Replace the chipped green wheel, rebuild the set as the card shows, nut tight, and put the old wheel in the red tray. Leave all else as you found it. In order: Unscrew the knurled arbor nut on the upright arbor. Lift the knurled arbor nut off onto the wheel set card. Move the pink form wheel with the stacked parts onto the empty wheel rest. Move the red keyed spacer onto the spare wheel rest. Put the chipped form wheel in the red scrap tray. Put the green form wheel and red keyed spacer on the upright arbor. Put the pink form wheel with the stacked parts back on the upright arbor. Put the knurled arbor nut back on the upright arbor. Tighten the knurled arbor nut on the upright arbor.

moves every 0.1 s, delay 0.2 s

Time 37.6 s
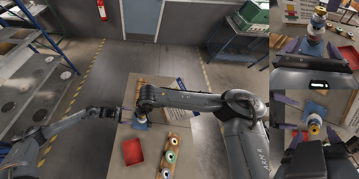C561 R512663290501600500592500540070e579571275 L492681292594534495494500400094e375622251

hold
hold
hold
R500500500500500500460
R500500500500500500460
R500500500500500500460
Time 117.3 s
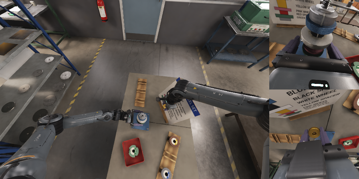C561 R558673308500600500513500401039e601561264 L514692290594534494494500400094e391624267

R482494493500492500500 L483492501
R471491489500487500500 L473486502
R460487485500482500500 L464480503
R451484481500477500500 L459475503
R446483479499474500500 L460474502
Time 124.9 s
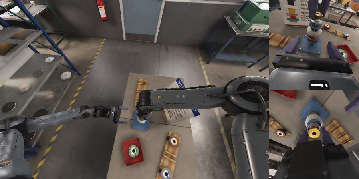C561 R512666290500600500418500557050e571553276 L485674291594534494494500400094e367604260

R500499500500441500500e488483498
R500500500500441501500
R500500500500441501500e487483497
R500500500500441500500
R500500500500441500500
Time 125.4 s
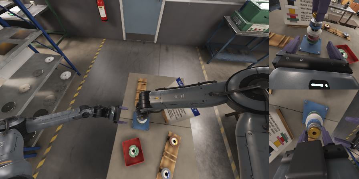C561 R512665290500600500413500451050e564543275 L485674291594534495494500400094e367604260

R500500500500441500500e493493498
R500500500500441500500e499497499
R500500500500442500500e501500500
R500500500500441500500e499499500
R500500500500443500500e503503501
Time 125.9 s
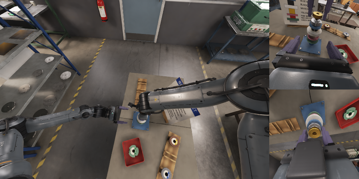C561 R512665290500600500507500400050e560540274 L485674291594534494494500400094e367604260

R500500500500448500500e509508502
R500500500500459500500
R500500500500478500500
hold
hold
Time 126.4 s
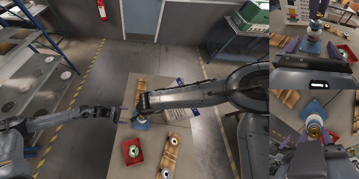C561 R512665290500600500583500444050e561541274 L485674291594534495494500400094e367604260

R501500500500500500460
R500500500500500500460
R500500500500501500460
hold
R500500500500500500500
R500500500500500500490
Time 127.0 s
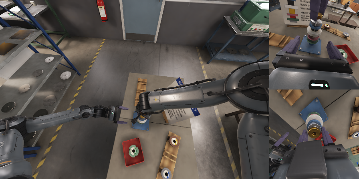C561 R512665290500600500584500445041e561541274 L485674291594534495494500400094e367604260

R500500500500500500490
R500500500500500500490
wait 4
R500500500500520500500
R500500500500540500500
R500500500500551500500
R500500501500556500500
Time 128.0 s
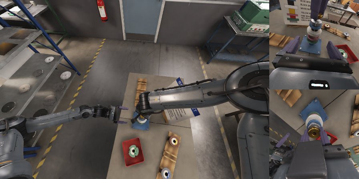C561 R512665290500600500571500429039e564543275 L485674291594534495494500400094e367604260

R500500501500559500500
R500500501500559500500
R500500501500559500500e511514501
R500500501500559500500
R500500501500559500500
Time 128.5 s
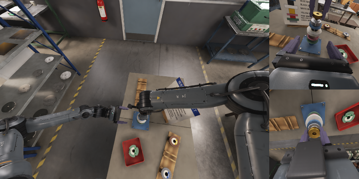C561 R512665290500600500472500404039e571552276 L485674291594534494494500400094e367604260

R500500501500559500500
R500500501500559500500e509513500
R500500501500559500500
R500500501500559500500
R500500501500559500500
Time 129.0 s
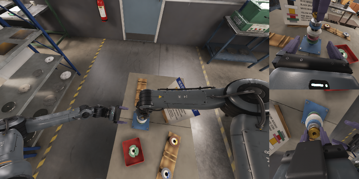C561 R512665290500600500401500484039e575561276 L485674291594534495494500400094e367604260

R500500501500559500500e504513499
R500500501500559500500
R500500501500559500500e503505500
R500500501500559500500e500500500 Le500498500
R501500501500559500500e501499500
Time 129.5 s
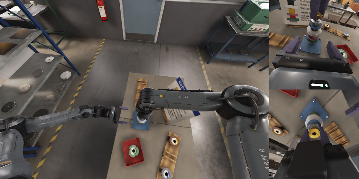C561 R512665290500600500443500582039e578567276 L485673291594534494494500400094e367604260

R501500501500559500500e500498500 Le500499500
R501500501500559500500e500501500 Le500500501
R501500501500559500500e499498500 Le500501501
R501500501500555500500
R501500501500546500500
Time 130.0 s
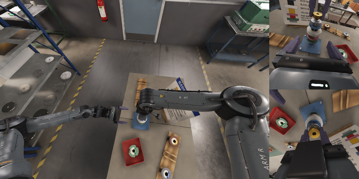C561 R512666290500600500548500587039e578567276 L485674291594534494494500400094e367604260

R500500501500528500500e501504501
hold
hold
hold
R500500500500500500511
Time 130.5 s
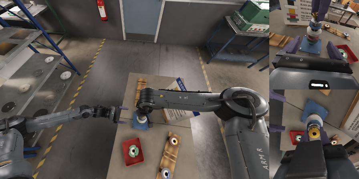C561 R512666290500600500587500549039e578569276 L485674291594534494494500400094e367604260

hold
hold
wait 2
R500500500
R500500500500489500500
R500500500500470500500
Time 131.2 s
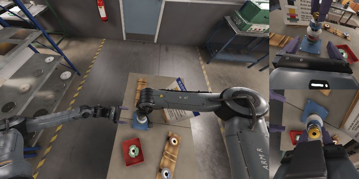C561 R512666290500600500588500548050e578569276 L485674291594534494494500400094e367604260

R500500500500454500500
R500500500500446500500e496486501
R500500500500442500500
R500499500500441500500e492483501
R500499500500441500500
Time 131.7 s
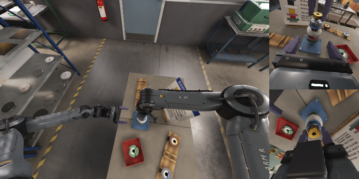C561 R512666290500600500533500594050e576563276 L485674291594534494494500400094e367604260

R500500500500441500500
R500501499500441500500e491486500
R500500500500441500500
R500499500500441500500e490482499
R500499500500441500500
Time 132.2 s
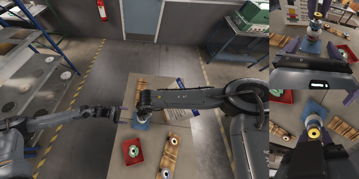C561 R512666290500600500429500571050e572555276 L485674291594534494494500400094e367604260

R500500500500441500500
R500500500500441501500e489483498
R500500500500441501500
R500500500500441500500
R500500500500442500500
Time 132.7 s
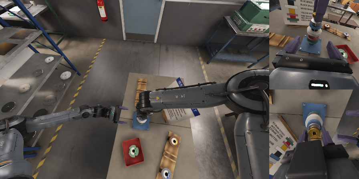C561 R512666290500600500406500467050e566546275 L485674291594534495494500400094e367604260

R500500500500442500500e484483496
R500500500500441500500e490490498
R500500500500441500500e499499500
R500500500500441500500e501500500
R500500500500441500500e501500500
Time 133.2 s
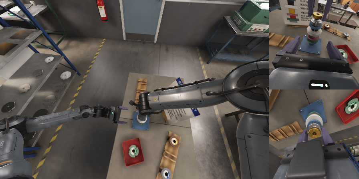C561 R512666290500600500489500401050e560541274 L485674291594534495494500400094e367604260

R499499500500444500500e506505501
R500500501500449500500
R501500500500462500500e497497499
R500500500500482500500
hold
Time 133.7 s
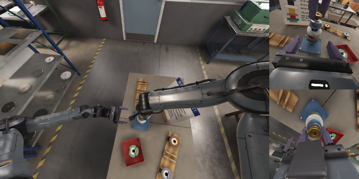C561 R512666290500600500579500439050e561540274 L485674291594534494494500400094e367604260

R500500500
hold
R500500500500500500460
R500500500500500500460
R500500500500501500460
hold
R500500500500500500460
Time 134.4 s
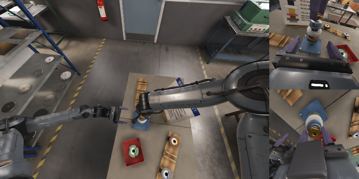C561 R512666290500600500584500446046e561540274 L485674291594534495494500400094e367604260

R500500500500500500490
R500500500500500500490
R500500500500500500490
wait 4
R500500500500520500500
R500500500500540500500
R500500500500551500500
R499500500500557500500
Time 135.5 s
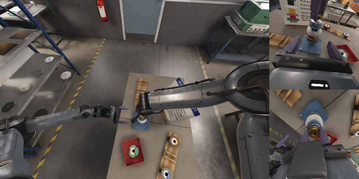C561 R512666290500600500571500429039e563543275 L485674291594534495494500400094e367604260

R499500500500559500500
R499500500500559500500
R499500501500559500500e512513501
R499500501500559501500
R499500501500558500500
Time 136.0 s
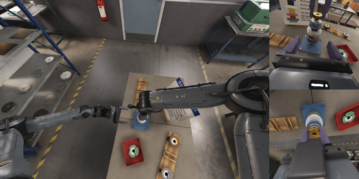C561 R512666290500600500471500404039e570552276 L485674291594534495494500400094e367604260

R499500501500559500500
R500500501500559500500e509514500
R500500501500559500500
R500500502500559500500
R500500502500559500500
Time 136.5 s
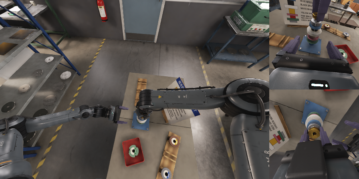C561 R512666290500600499401500484039e575561276 L485674291594534495494500400094e367604260

R500500502500559500500e506514499
R500500502500559500500
R501500501500559500500e502506500 Le500500500
R501500501500560500500e500499500 Le500500500
R501500501500559499500e500501501
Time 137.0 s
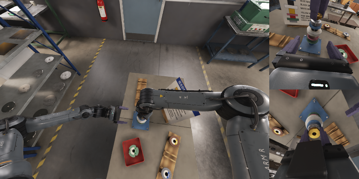C561 R512666290499600500442500582039e578568276 L485674291594534494494500400094e367604260

R501500501500559499500e500500501
R501500501500559500500e500501500 Le500500500
R501500501500558500500e499496500 Le500500500
R501500500500554500500e499497500 Le500500500
R501500500500547500500
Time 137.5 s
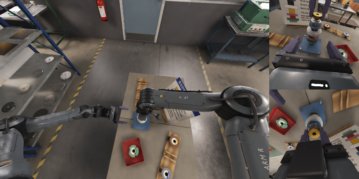C561 R512666290500600500548500588039e578567276 L485674291594534494494500400094e367604260

R501500500500528500500
R501500500500510500500
hold
hold
R501500500500499500511
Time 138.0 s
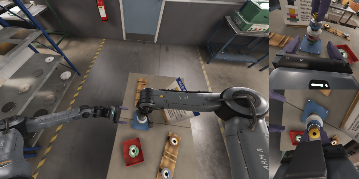C561 R512666290500600500588500548039e578569276 L485674291594534494494500400094e367604260

hold
hold
hold
hold
hold
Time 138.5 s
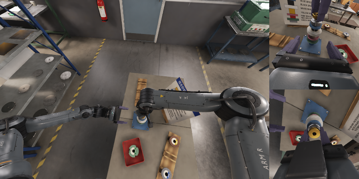C561 R513666290500600500587500549050e579569276 L485674291594534495494500400094e367604260

R499500500500497500500
R499500500500480500500
R500500500500462500500e497488501
R500499500500450500500
R500499500500444500500
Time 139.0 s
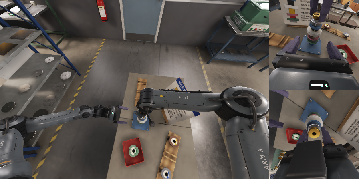C561 R512666290500600500569500572050e578567276 L485674291594534495494500400094e367604260

R499500499500441500500e493485501
R500500500500441500500
R500500500500441500500
R500500500500441500500e491484500
R500500500500441500500
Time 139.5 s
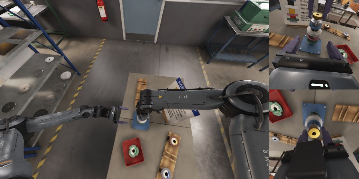C561 R512666290500600500467500595050e574559276 L485674291594534495494500400094e367604260

R500500500500441500500
R500499500500441500500e490482499
R500500500500441500500
R500500500500441500500
R500500500500441501500e488484498
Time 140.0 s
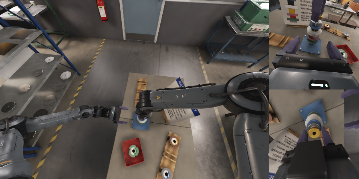C561 R512666290500600499401500511050e568550276 L485674291594534495494500400094e367604260

R500500500500441501500
R500500500500441500500
R500500500500441500500e484485497
R500499500500442500500e492491498
R500499500500441501500
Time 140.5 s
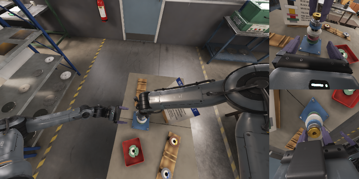C561 R512666290500600500447500415050e561542275 L485674291594534494494500400094e367604260

R500500500500441501500e500499499
R500500500500441500500e504504501
R500500500500442500500e502503501
R500500501500446500500e502500500
R500500501500454500500
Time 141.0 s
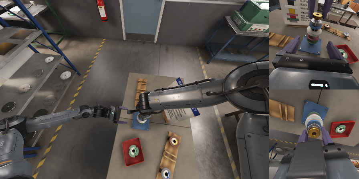C561 R512666290500600500553500415050e561541274 L485674291594534495494500400094e367604260

R500500500500473500500
R500500500500491500500
hold
R500500500500500500500
R500500500500500500460
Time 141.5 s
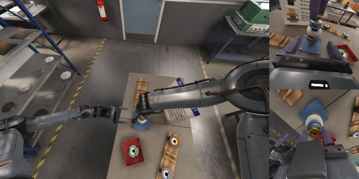C561 R512666290500600500584500446050e560540274 L485674291594534495494500400094e367604260

R500500500500500500460
R500500500500500500460
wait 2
R500500500500500500490
R500500500500500500490
R500500500500500500490
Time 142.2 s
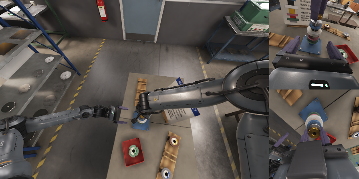C561 R512666290500600500584500446039e560540274 L485674291594534495494500400094e367604260

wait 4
R500500500500520500500
R500500500500541500500
R499500500500552500500
R499500500500556500500
R499500500500558500500
R499500500500559500500
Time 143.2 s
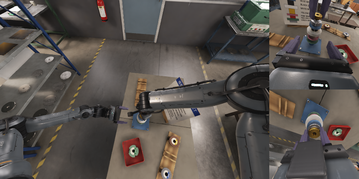C561 R512666290500600500527500404039e566546275 L485674291594534495494500400094e367604260

R499500501500559500500e510516502
R499500501500559500500
R499500501500559500500
R499500501500559500500e510514500
R499500501500559500500
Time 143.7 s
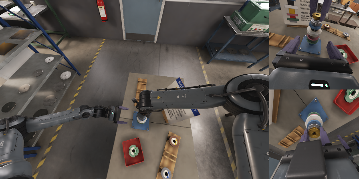C561 R512666290500600500425500434039e572555276 L485674291594534494494500400094e367604260

R500500502500560500500
R500500502500560500500
R500500502500559500500e506513500
R500500502500559500500 Le500500499
R500500502500559500500
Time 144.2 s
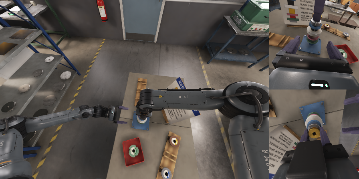C561 R512667290500600500408500539039e576564276 L485674291594534494494500400094e367604260

R501500502500559500500e506515499
R501500501500559500500e500501500 Le500499500
R501500501500559500500e499498500 Le500500500
R501500501500559500500e499499500 Le500500500
R501500501500559500500e500500500 Le500500500
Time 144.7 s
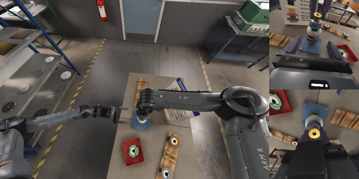C561 R512666290500600500495500600039e578568276 L485674291594534495494500400094e367604260

R501500501500558500500e501502500
R501500500500554500500e500497500
R501500500500546500500
R501500500500528500500
hold
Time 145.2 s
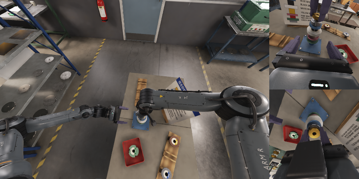C561 R512666290500600500583500556039e578568276 L485673291594534495494500400094e367604260

hold
hold
R501500500500500500511
hold
hold
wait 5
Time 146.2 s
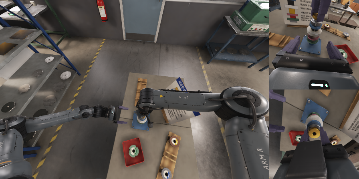C561 R512666290500600500587500549050e578569276 L485673291594534495494500400094e367604260

R499500500500489500500e498494501
R499500500500470500500
R500500500500455500500
R500500500500446500500e495486501
R500499500500442500500
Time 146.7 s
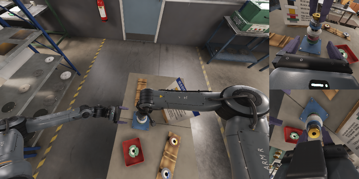C561 R512666290500600500561500579050e577566276 L485674291594534494494500400094e367604260

R500499500500441500500
R500500499500441500500e493483500
R500500500500441500500
R500500500500441500500
R500500500500442500500e489485500
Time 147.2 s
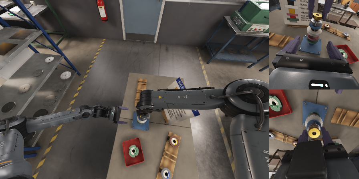C561 R512666290500600500456500590050e573557276 L485674291594534494494500400094e367604260

R499500500500441500500
R500499500500441500500
R500500500500441500500e488482498
R500500500500441500500
R500500500500441500500
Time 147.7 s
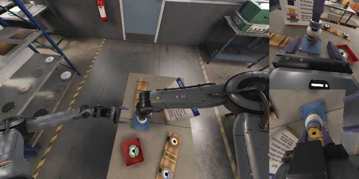C561 R512666290500600500400500500050e567548276 L485674291594534494494500400094e367604260

R500500500500441500500e487483497
R500500500500441501500
R500500500500441501500e494492498
R500500500500441500500e497495499
R500499500500442500500e499499500
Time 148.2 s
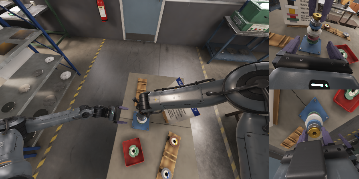C561 R512666290500600500457500410050e561541274 L485674291594534495494500400094e367604260

R500499500500441500500e503503501
R500500500500441500500
R500501501500444500500e504504501
R500500501500448500500e510509502
R501500500500462500500
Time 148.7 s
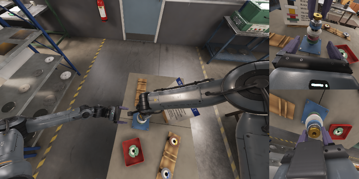C561 R512666290500600500561500420050e561542275 L485674291594534494494500400094e367604260

R500500499500482500500
hold
hold
hold
R500500501500501500460
R500500500500500500460
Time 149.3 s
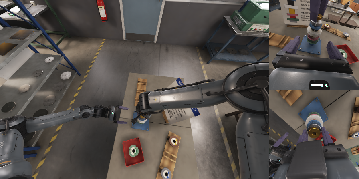C561 R512666290500600500584500446050e562542275 L485674291594534495494500400094e367604260

R500500500500500500460
hold
hold
R500500500500500500461
hold
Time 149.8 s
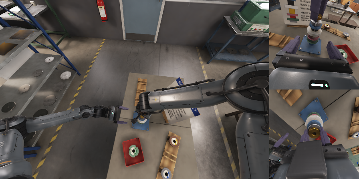C561 R512666290500600500584500446039e562542275 L485674291594534495494500400094e367604260

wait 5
R500500500500518500500
R499500500500538500500
R499500500500548500500
R499500500500552500500
R499500500500554500500
